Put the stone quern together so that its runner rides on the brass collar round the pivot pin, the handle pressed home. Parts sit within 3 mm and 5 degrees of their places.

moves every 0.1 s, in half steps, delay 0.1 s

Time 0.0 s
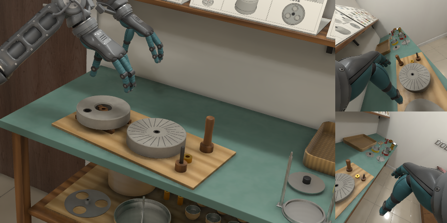C527 R478645581507599513589500454096t515488623i521606624m504606625r487607622e392639532 L494662664508599486405512528096t515512623i521394624m504394625r487393622e383617713

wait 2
Ri501500500r500489501
Ri502500500m501500500r500458494
Ri502500500m502500500r502437467
Rm502500500r503451448
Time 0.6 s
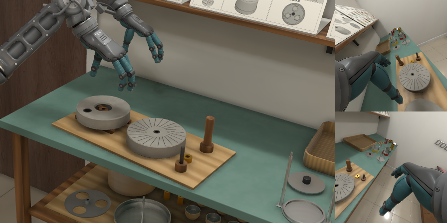C527 R478645581506599513589500454096t515488623i523605624m505606625r487575620e392639532 L494662664508599486405512528096t515512623i521394624m504394625r487393622e383617713

Rr502480458
Rr501497480
Rr500499493
Rr500500495
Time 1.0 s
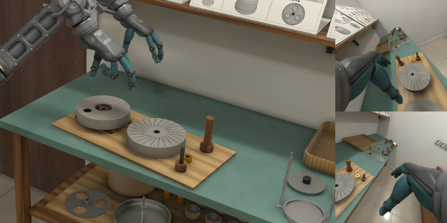C527 R478645581506599513589500454096t515488623i523606624m506606625r490540570e392639532 L494662664508599486405512528096t515512623i521394624m504394625r487393622e383617713

Lm500502500
Li498500500m500519499r500511501
Li496500500m500544485r500542494
Li495500500m502554462r502563467
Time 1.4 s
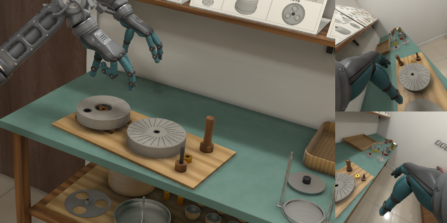C527 R478645581506599513589500454096t515488623i523606624m506606625r490540566e392639532 L494662664508599486405512528096t515512623i520394624m504407625r487401622e383617713

Lm502540457r503549448
Li498500500m502516470r502522457
Lr501503478
Lm500501494r500500492
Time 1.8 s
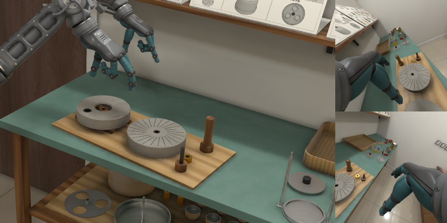C527 R478645581506599513589500454096t515488623i523606624m506606625r490540566e392639532 L494662664508599486405512528071t515512623i516395624m506456580r490461571e383617713

Rt500501500i500499500m500499500 Lt500499500i500501500m500500496r500499496
R496500492500496500500t500512501i500485501m500488500 L498502495t500488501i500511501m500500497
R490500481502488501500 L497508486497502503500t500485501i500513501
R481500465503480503500t500514501i501487500m500488500 L494514475492504504500t500490501i500509501
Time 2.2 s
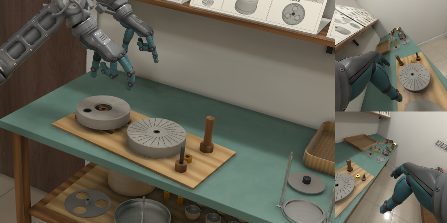C527 R477645580506599514590500456087t515495624i523596626m506599625r490540566e391639531 L493662664508599486405512528061t515505624i515402625m506456575r490460566e383617713

R474500455504474506500t500511500i501489500m500488500 L491518467490506505500t500488501i500513501m500500498r500500499
R467500444504468506500t500512500i500488500m500488500 L486520461489506507500t500498500i500503500m500500499r500501500
R460498435505464504500t500512500i500488500m500488500 L486524455489508507500t500486500i500513500m500500498r500500499
R457496431507464505500t500511500i500495500m500489500 L485528448487508508500t500500499i499500500m500500501r500500501
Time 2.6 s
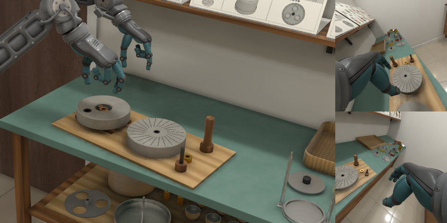C527 R471645571500599517597504475057t515510624i524580625m506584625r490540566e383637521 L491666657503598479406510532044t515494625i515413626m506456573r490460566e384618713

R455498431506464506500t500503500i500496500m500495500 L483528445485508507500t500502500i500497500
R452496432504464506500t500502500m500496500 L482528445484508509500
R450496431504464506500t500499500i500499500m500499500 L482526445484508509500t500503500
R448496431506464506500t500508499i500496500m500495499r500500499 L482526445486510510500
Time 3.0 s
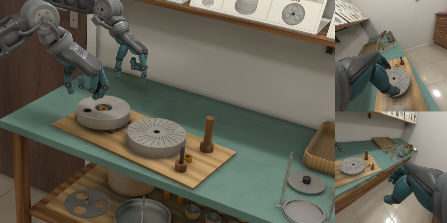C527 R461644557491598519600508501044t515516625i524575625m506576625r490540566e369629507 L488672645496595468407508536045t515494625i515412626m506456574r490460566e387621712

R445496427506464506500t500501500i500499500m500499500r501500500 L482524445486510510500
R442494424506464506500t500508499i500496499m500496499r500500499 L483524447485510507500
R440494423506466506500t500499500i500502500m500501500r500500501 L480522448485508507500
R443494427506466506500i500502500 L484518456487506508500
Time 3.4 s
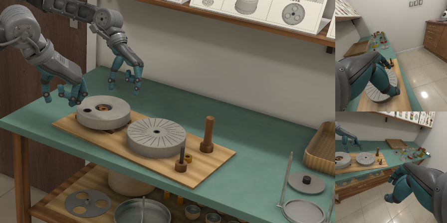C527 R450643542482596520596512527035t515522624i524572625m506572625r490540565e355615495 L483677633488591459409507542045t515495625i515412626m506456574r490460566e391624711

R447494430505468504500 L486514463489506507500
R457494442505472504500 L489512471492506506500
R466496458503480503500 L491510478494504504500
R482498474501488503500 L496506488495502502500
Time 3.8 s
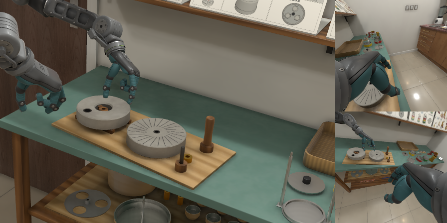C527 R439642528475595519588513546039t515520624i524574625m506574625r490540566e344601489 L480679626482587454411506545045t515495625i515412626m506456574r490460566e394626710

R491500488 L498502495
hold
hold
hold
B500500502
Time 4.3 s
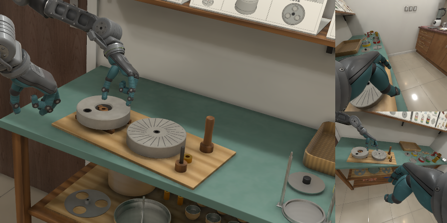C527 R438641526474595518586514549039t515520624i524574625m506574625r490540566e343599488 L480680624481586452411506546045t515495625i515412626m506456574r490460566e394626710

B501500507
B503500515
R500500500 B505500523
B507500531
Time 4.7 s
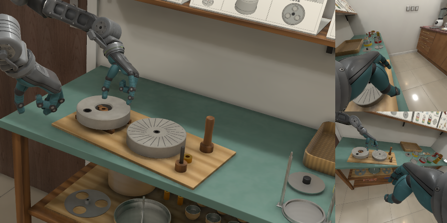C527 R441641527474595517584514552039t515520624i524574625m506574625r490540566e345599487 L480680627483586452410506543045t515495625i515412626m506456574r490460566e393626710

B509500538
B510499545
B512498552
B514498558
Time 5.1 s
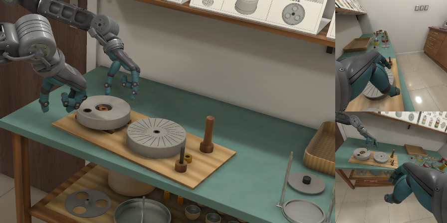C527 R454641532472595514578514561039t515520624i524574625m506574625r490540566e362599481 L482680635488586450406506533045t515495625i515412626m506456574r490460566e386626708

B515498564
B517497569
B518495574
B519494578
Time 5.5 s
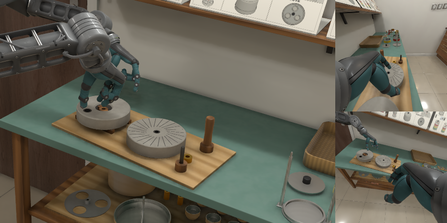C527 R474642542469595509565514574039t515520624i524574625m506574625r490540566e392599476 L482680649498586449401506514045t515495625i515412626m506456574r490460566e375626703

B520493581
B521491584
B521488586
L501500498 B521487588
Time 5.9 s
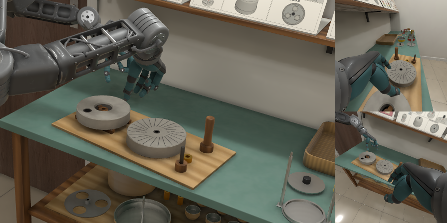C527 R496642557468595501546514588039t515520624i524574625m506574625r490540566e431599474 L479680663510586450401506491045t515495625i515412626m506456574r490460566e363626691

B521486589
B520485590
B518484589
B517483587
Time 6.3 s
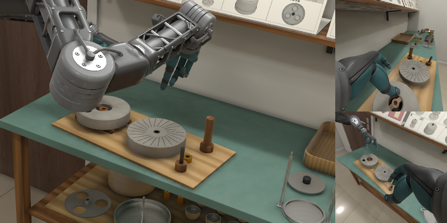C527 R515641576469595493522514596039t515520624i524574625m506574625r490540566e473599480 L472680675522586454406506466045t515495625i515412626m506456574r490460566e352626673

B515482585
B514482583
B512483580
B510483576
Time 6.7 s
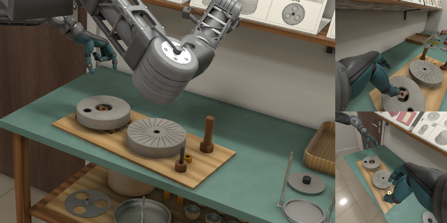C527 R527642597471595486499514599039t515520624i524574625m506574625r490540566e510599493 L462680682533586460417506445045t515495625i515412626m506456574r490460566e346626652

B508484571
B507485566
B506486560
B504487555
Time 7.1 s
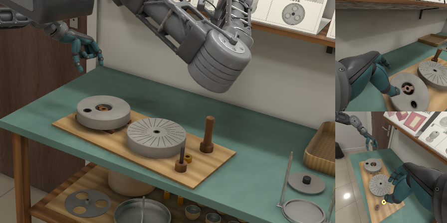C527 R531641614475595481479514597039t515520624i524574625m506574625r490540566e536599510 L451680684540586468430506429045t515495625i515412626m506456574r490460566e343626631

B503489548
B502491541
B502493534
B501495527
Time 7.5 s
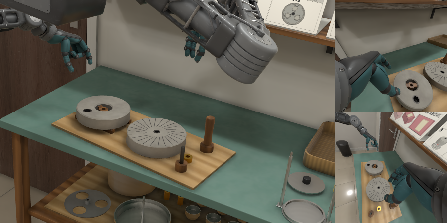C527 R532641625478595478466514593039t515520624i524574625m506574625r490540566e552599523 L443680684544586473440506421045t515495625i515412626m506456574r490460566e343626616

B501496519
B500498510
hold
hold
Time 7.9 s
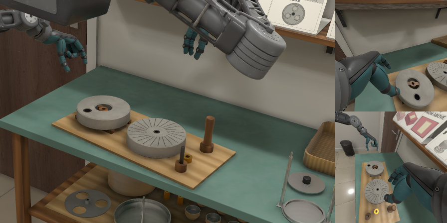C527 R532641629479595477462514591039t515520624i524574625m506574625r490540566e557599530 L440680684545586475443506418045t515495625i515412626m506456574r490460566e344626610

hold
hold
hold
hold
hold
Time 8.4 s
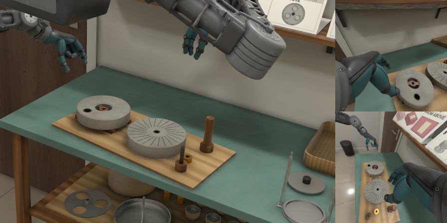C527 R532641629479595477462514592039t515520624i524574625m506574625r490540566e557599530 L440680684545586475443506418045t515495625i515412626m506456574r490460566e344626610

R500492500e500492500 L500492500e500492500
R500476500e500478500 L500478500e500476500
R500460500e500460500 L500460500e500462500
R500452500e500454500 L500452500e500456500
R500452500e502454501 L500452500e500456500
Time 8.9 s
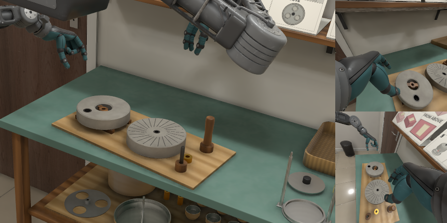C527 R532637629479595477462514592039t515520624i524574625m506574625r490540566e557594530 L440675684545586475443506418045t515495625i515412626m506456574r490460566e344622610

R500460500e500458500 L500460500e500458500
R500476500e498470499 L500474500e500468500
R500492500
L500500500
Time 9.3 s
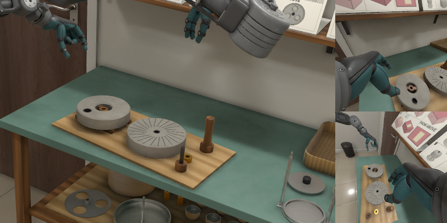C527 R532629629479595477462514592039t515520624i524574625m506574625r490540566e557586530 L440667684545586475443506418045t515495625i515412626m506456574r490460566e344614610

hold
hold
hold
R499518491503496499500 L512504496498502499500
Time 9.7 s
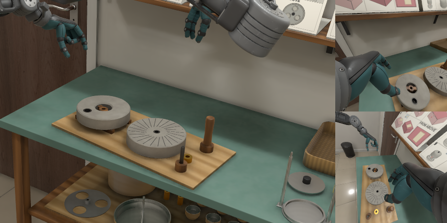C527 R532629629479595477462514592039t515520624i524574625m506574625r490540566e557586530 L440667684545586475443506418045t515495625i515412626m506456574r490460566e344614610

R499540480506490496500 L527510490495502496500
R498564470508486494500 L542516483492504493500
R499580461511482493500 L552520478490506492500
R498592457513480494500 L562522475489508490500
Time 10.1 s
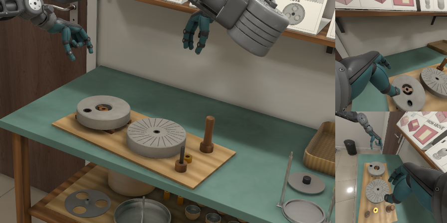C527 R531638625483596479456511589039t515520624i524574625m506574625r490540566e556584526 L446669681547583471442505419045t515495625i515412626m506456574r490460566e346616611

R499596455513480492500 L570524472487508489500
R497598454514480490500 L572526471487508489500
R497598454514480490500 L574526471487510489500
R495598454513480492500 L574524471487510489500e545528523
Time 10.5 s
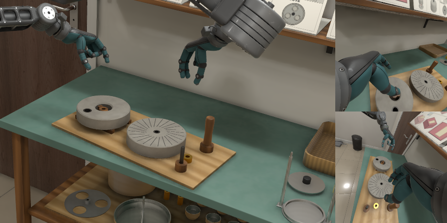C527 R531658616491599487444506582039t515520624i524574625m506574625r490540566e552583519 L460674675551576461437502422045t515495625i515412626m506456574r490460566e353622615

R495598456513480492500 L573522473486510486500e536524536
R495598454513480492500 L571526472486510486500e526520552
R496598458513482492500 L562534475487510489500e527520550
R497596467511486493500 L542544483490506492500
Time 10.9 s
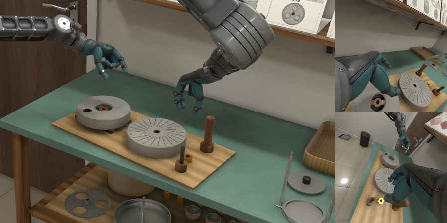C527 R530678607497600496433501574039t515520624i524574625m506574625r490540566e547586515 L475679669554567450431501427045t515495625i515412626m506456574r490460566e360627623

R498590476506490494500 L523550489
R498570489503494497500 L505546498
R499550497 L500534500
R502526501 L500518500
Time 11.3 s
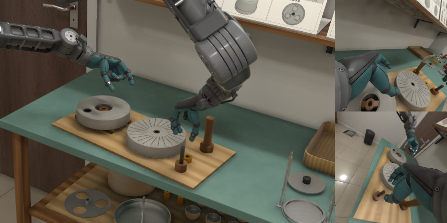C527 R530695603500600500428500570039t515520624i524574625m506574625r490540566e540596515 L480688667555564446430500428045t515495625i515412626m506456574r490460566e365629628

hold
hold
L500500500
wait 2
R498518499t500505500i500496500m500496500
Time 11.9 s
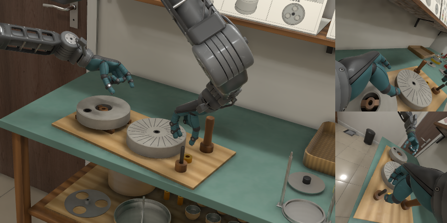C527 R530697603500600500428500570039t515520624i524574625m506574625r490540566e539598516 L480690667555564447430500428045t515495625i515412626m506456574r490460566e365630629

R499538497
R497550497i500496500m500496500
R499550497t500499500i500501500m500501500
R500546500t500504500i500498500m500498500r500500499
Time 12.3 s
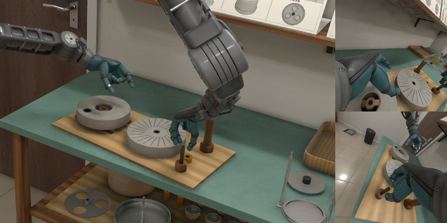C527 R530703602500600500428500570031t515524624i524570625m506570625r490540566e536602518 L480690667555564447430500428045t515495625i515412626m506456574r490460566e365630628

R500540500t500502500i500497500m500497500
R500524500i500498500m500498500
Ri500498500m500499500
Rt500503500m500499500
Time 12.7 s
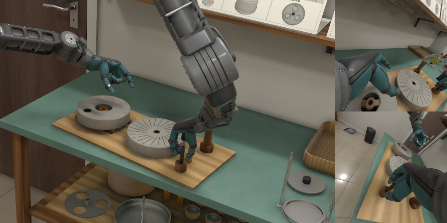C527 R530711602500600500428500570027t515526624i524568625m506568625r490540566e533607521 L480690667555564447430500428045t515495625i515412626m506456574r490460566e365630628

R500500500i500496500m500496500r500500501
Rt500504500i500496500
Rt500504500i500496500m500496500
Ri500495500m500496500
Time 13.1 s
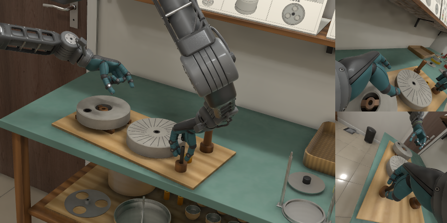C527 R530711602500600500428500570021t515529624i524565625m506565625r490540566e533607521 L480690667555564447430500428045t515495625i515412626m506456574r490460566e365630628

Rt500503500i500495500m500496500
Rt499503500i500495500m500496500
Rt499504500i500495500m500496500
Rt500504500i500495500m500496500
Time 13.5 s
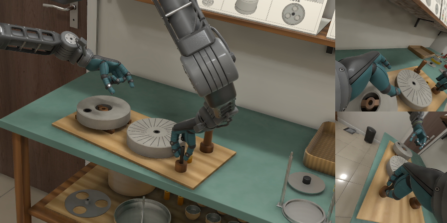C527 R530711602500600500428500570011t515533624i524559625m506560625r490540566e533607521 L480690667555564447430500428045t515495625i515412626m506456574r490460566e365630628

Rt500504500i500495500m500496500
Rt500499500i500494500m500498500
Rt500503499i499499499m500499499r500500499
Rt501508497i499498498m500498498r500500498
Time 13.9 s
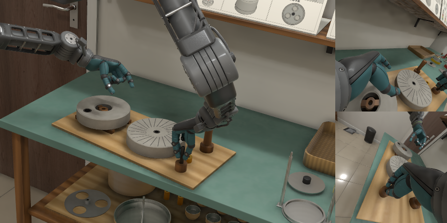C527 R530711602500600500428500570005t515535625i524554626m506557626r490540566e533607521 L480690667555564447430500428045t515495625i515412626m506456574r490460566e365630628

Rt501511497i499498498m500497498r500500497
Rt501508498r500500497
Rt501506498r500500497
Rr500500497
